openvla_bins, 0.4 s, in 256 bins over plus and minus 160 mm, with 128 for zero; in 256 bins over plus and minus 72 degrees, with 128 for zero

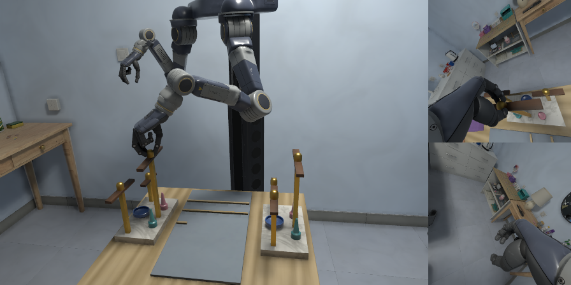R -407 -306 1517, 5 94 35, -84 23 -49, 30, tips 15 24 125, 24 70 126, 7 69 125, -10 40 66, -21 39 59. L -201 27 957, 5 94 34, 97 -13 22, 13, tips 16 -31 124, 25 -57 125, 6 -62 125, -10 -41 58, -21 -41 52. Base. Camera 605, -5 -94 -34

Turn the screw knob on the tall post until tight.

128 128 128 128 128 128 81 128 128 128 128 128 128 128 128 128 128 128 128 128 128 128 128 128 128 128 130 129 1 127 132 130 128 126 129 128 126 129 128 127 127 128 128 127 128 128 128
